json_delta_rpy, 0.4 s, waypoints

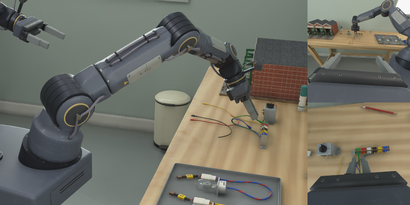R 591 -573 921, 9 -52 -85, -98 -17 0, 17. L 427 91 1122, 16 -93 -34, -99 -15 -3, 110. Camera -887 -840 1504, 86 37 -35, 40 -92 3

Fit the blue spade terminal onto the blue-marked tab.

{"right": {"position": {"x": 4.3, "y": 11.8, "z": 25.7}, "rotation": {"roll": 5.2, "pitch": 9.7, "yaw": 19.6}}, "left": {"position": {"x": 0.0, "y": 0.2, "z": -0.1}, "rotation": {"roll": 0.0, "pitch": -0.1, "yaw": 0.0}}}
